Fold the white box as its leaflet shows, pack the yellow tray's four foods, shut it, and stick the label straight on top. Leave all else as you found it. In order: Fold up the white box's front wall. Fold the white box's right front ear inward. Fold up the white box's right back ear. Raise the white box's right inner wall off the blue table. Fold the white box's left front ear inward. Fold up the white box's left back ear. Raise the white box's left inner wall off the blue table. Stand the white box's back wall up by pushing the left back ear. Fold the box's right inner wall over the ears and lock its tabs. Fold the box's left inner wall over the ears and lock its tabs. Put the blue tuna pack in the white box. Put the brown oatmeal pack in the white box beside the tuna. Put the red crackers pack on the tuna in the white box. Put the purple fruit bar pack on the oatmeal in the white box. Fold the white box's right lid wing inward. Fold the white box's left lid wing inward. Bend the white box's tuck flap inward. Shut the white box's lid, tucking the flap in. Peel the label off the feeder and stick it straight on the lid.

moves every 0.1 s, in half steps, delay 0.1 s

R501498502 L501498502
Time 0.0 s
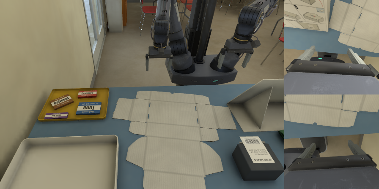C539 R526639468500600500400500492110e536552540 L610616438500600500400500492110e658557500

R501504502 L501504502
R501516502e500518500 L502518503e500518500
R501528502e501532502 L502528503e500532500
R501526502e500532503 L501526502e500532500
R501512502e498518501 L501514502e500518500
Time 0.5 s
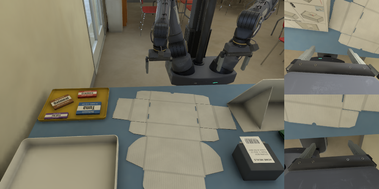C539 R526643468500600500400500492110e536556540 L610620438500600500400500492110e658561500

hold
hold
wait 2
B500499500
B502492497
B504482493
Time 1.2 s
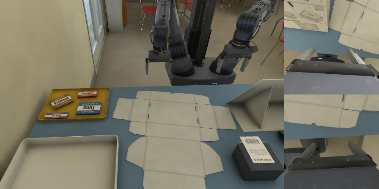C539 R526644468500600500400500492110e536558540 L610622438500600500400500492110e658563500

B506470489
B508461486
B510451483
B512444480
L497498502 B513439478
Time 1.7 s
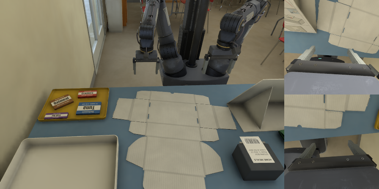C539 R502644466500600500400500497110e512558538 L584622433500600500400500497110e631563491

R500500503 B513438477
B513436477
B512437477
B511441478
B511446480
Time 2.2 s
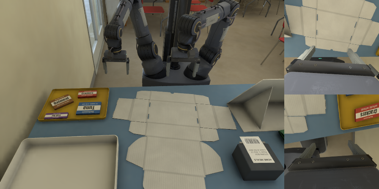C539 R465645467500600500400500505110e484558538 L544622427500600500400500505110e600563483

B510454483
B508464487
B505475491
B503486495
hold
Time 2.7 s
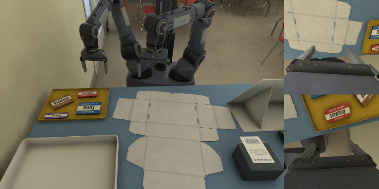C539 R438645470500600500401500511110e462558539 L515622425500600500401500511110e574563477

hold
hold
hold
R524502494500488500490 L532536486500500500490
R553506487498474501500 L568574470
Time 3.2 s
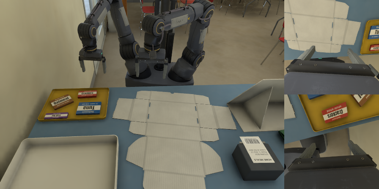C539 R437644470500600500401500511110e460558539 L513622425500600500401500511110e572563477

R585510480498458501500 L583590464
R604514475498446501500 L580588466
R614516470498440501500 L580588466
R612514472498442501500 L577584466
R612516472498442501500 L577584466
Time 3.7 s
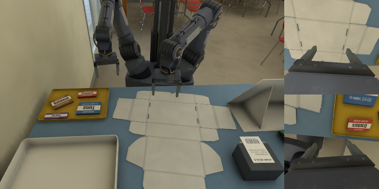C539 R459648464499600499405499470100e458559536 L533645416500600500401500511100e582564473

R616516471498440501500 L577586466
R616516471498440501500 L562570472
R612516472499442498500 L542548483
R611516470499442498500 L522530493
R614516470498440501500 L509520498
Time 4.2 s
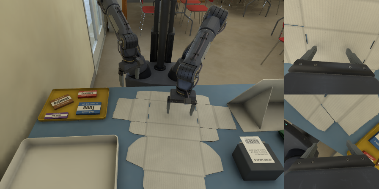C539 R493653455498600498439497421100e457559513 L551665408500600500401500511100e587568466

R614514470497442500500 L501514502
R612514472497444500500 L500512503
R591512477497454500500 L500518503
R563510484500466500500 L500528503
R531506491500482500500 L500530503
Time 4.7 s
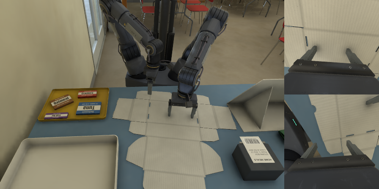C539 R521657448499600496484496401100e467562491 L552668407500600499401500511100e586569465

R509504495
R502502499499500498500
hold
hold
hold
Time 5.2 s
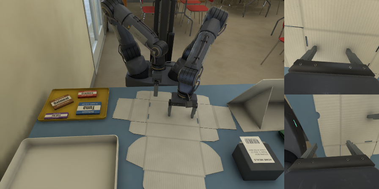C539 R523658447499600495489495401100e467563490 L552668407500600499401500511100e586569465

hold
hold
R499498498
hold
R499498498
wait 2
R500518497 L500534503
R500536497 L500536503
R502544496
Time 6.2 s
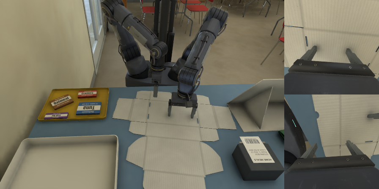C539 R523660447499600495489495401100e467563489 L552668407500600499401500511100e586569465

R501540494
R501530494
R499516493
R500506490
R499500486
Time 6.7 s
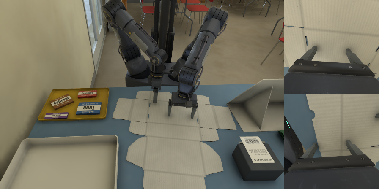C539 R523668445499600496489496401100e470566483 L552668407500600499401500511100e586569465

R497498487
R497492490497500500500 L500538503
R499478488486500501500
R499464488474500502500
R499454486468500504500 L500538503
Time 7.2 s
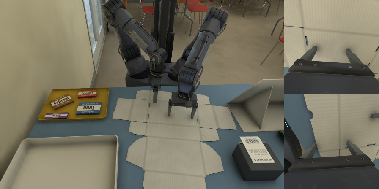C539 R523665444499600490489490401101e469565485 L551668407500600499401500510100e586569465

R500448480470500503500
R500448470
R500524510513500500500 L500502497500500500500
hold
hold
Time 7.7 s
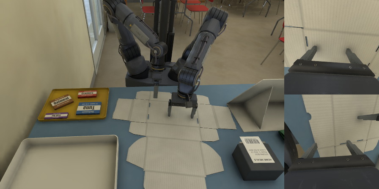C539 R522662443497598482489482402100e469562492 L551668407500600500401500511100e586569465

hold
hold
R501500512510498497500 L501496507
R502502519519498495500 L500492513
R502510516519500495500 L502492529
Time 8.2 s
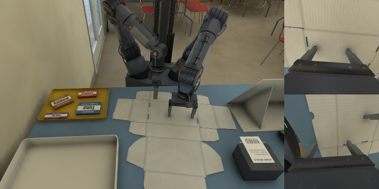C539 R523662444499599487490487401100e469562490 L552667407500600500401500511100e586569465

R501518512514500499500 L504496545
R501522504 L504504535
R500522500 L502512516
R499522498 L499518506
R500516497 L500522503
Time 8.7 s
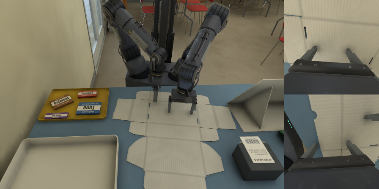C539 R523667446500600495490495401100e469565486 L552668414500600499401500511100e588566469

R499508493 L500528503
R500502490 L500534503
R498502491
R498500491
R498496491497500500500
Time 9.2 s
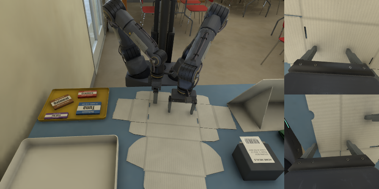C539 R523668444500600495490495401100e470566483 L552668414500600499401500511100e588566469

R499490493493500501500
R499484493486500501500
R499478493481500502500
R499476493481500502500
R499476493484500502500
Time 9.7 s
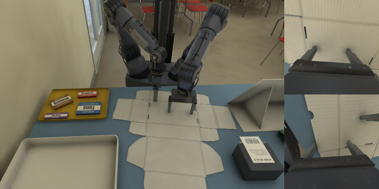C539 R523665444499599486490486402101e470564487 L552668414500600499401500511100e588566469

R499484493490500500500
hold
hold
R499478488488500501500 L500532503
R498460481481500502500
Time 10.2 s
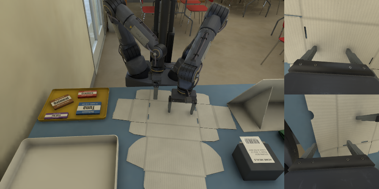C539 R523661443498598479490479403100e470561492 L552668414500600499401500510100e588566469

R498454474488500501500 L500532503
R496458468503500500500
R496470455516500498500
R496484445523500497500
R493500435526500498500
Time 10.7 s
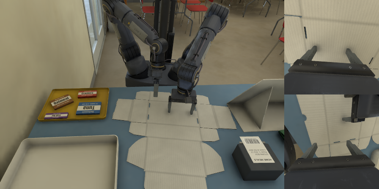C539 R522652434498598481490481402100e468562492 L552668414500600499401500510100e588566469

R492514428524500499500
R493520432514500499500
R494522439
R494520456
R497518470
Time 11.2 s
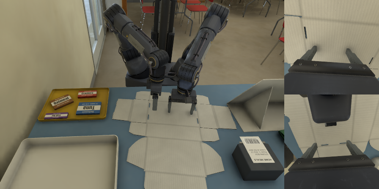C539 R520657416500600496490496401100e471572474 L552668414500600499401500510100e588566469

R499510486
R501504494
hold
R500496500
R500480510
R502460519
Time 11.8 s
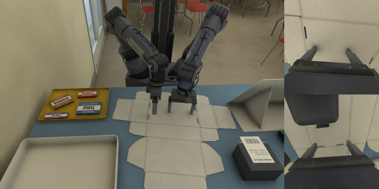C539 R520658414499600495490495401100e472573473 L552668414500600499401500510100e588566469

R504440532
R500434546500506500500
R483452569502532499500
R460478589503558498500
R451492596505570496500
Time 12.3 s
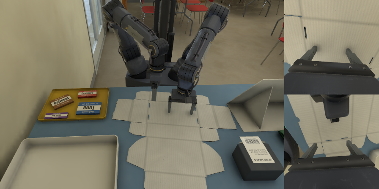C539 R517644428499600495474495404100e467563489 L552668414500600499401500510100e588566469

R448496596506574498500
R446506587506576498500
R443520577504578499500
R442540555503576498500
R441556535502576499500
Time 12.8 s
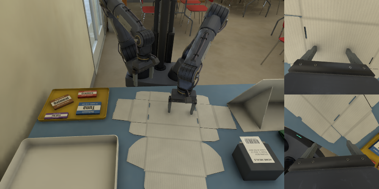C539 R504645450500600498422499438100e461558509 L552668414500600499401500510100e588566469

R440566524502576499500
R439570519502574499500
R451560515502560499500
R467540510501542502500
R481524505501522502500
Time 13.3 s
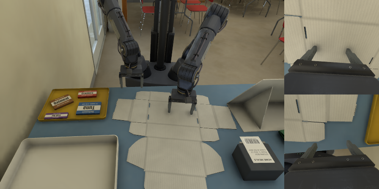C539 R488663457501600500400501504100e458559513 L552668414500600499401500510100e588566469

R494510499500506500500
hold
R500500500
hold
hold
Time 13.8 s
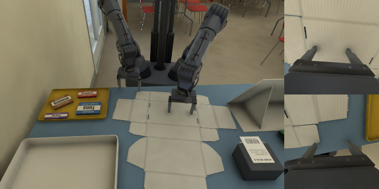C539 R486665457500600500401501510100e458559512 L552668414500600499401500510100e588566469

R502500499
hold
hold
R503500500
hold
R502502499
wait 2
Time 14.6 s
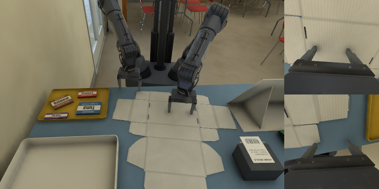C539 R487665457500600500400500510100e458559512 L552668414500600499401500510100e588566469

R512494493500482500500 L500530503500500497500
R527486486500462500500 L500530503501500494500
R544480479501438502500
R555478473501422502500
R562480472498416501500
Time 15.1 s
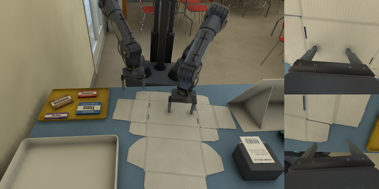C539 R495661453500600500405500468100e460559507 L552668414500600499401500510100e588566469

R566484474498414501500
R568496477498416501500
R574506478498414501500
R578514480497414502500
R575520482496418501500
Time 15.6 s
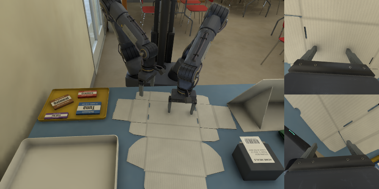C539 R515661447499600498458497409100e466562493 L552668414500600499401500510100e588566469

R557532486496438501500
R533538490497464500500
R514530495500484500500e506516468
R502520493e498512478
R497508490e500506490
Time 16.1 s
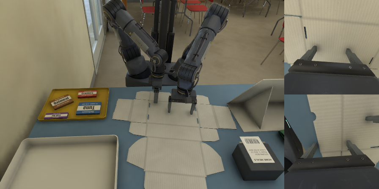C539 R524668445499600496490496401100e470566482 L552668414500600499401500510100e588566469

R496506485
R497504482
R497502487
R497498490
R497490490493502501500
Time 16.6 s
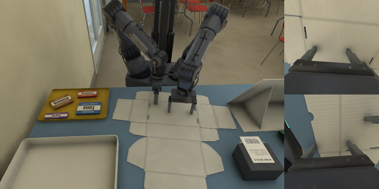C539 R523668443499600497490497401101e470567481 L552668414500600499401500510100e588566469

R497478490484502502500
R500468490476500501500
R500458487473500501500
R498450481473502501500
R498446471481502502500
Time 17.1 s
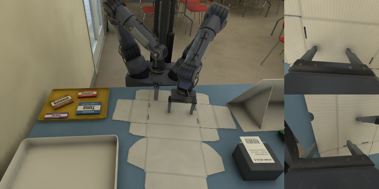C539 R523660442498598479491479403100e469562491 L552668414500600499401500510099e588566469

R496452462
R496468455509500498500
R495482451520500497500
R496494468516500498500
hold
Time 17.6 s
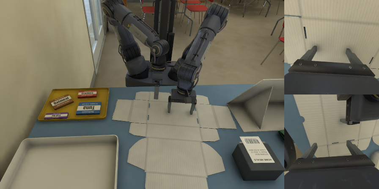C539 R522652431498599485490485402100e469563488 L552668414500600499401500510099e588566469

R500500500
hold
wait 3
R498500501
hold
hold
